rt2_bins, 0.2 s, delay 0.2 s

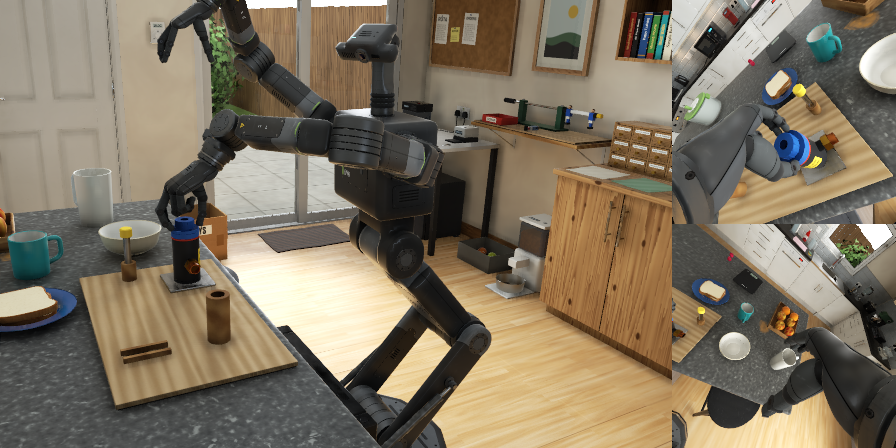R 465 -195 473, 0 0 -100, 100 0 0, 96, tips 15 -12 123, 21 106 124, 4 106 125, -13 107 122, -28 104 102. L 555 150 151, 1 1 -100, -100 -8 -1, 48, tips 16 -15 125, 24 -78 125, 6 -78 125, -10 -41 66, -21 -39 59. Base. Camera 776 1404 565, -40 -86 -31, -91 41 3

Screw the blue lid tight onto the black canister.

0 128 128 128 128 128 128 0 128 128 128 128 128 128 128 128 128 128 128 128 128 128 128 128 129 128 128 128 63 128 128 128 127 128 128 128 128 128 128 128 128 128 128 128 128 128 128 128
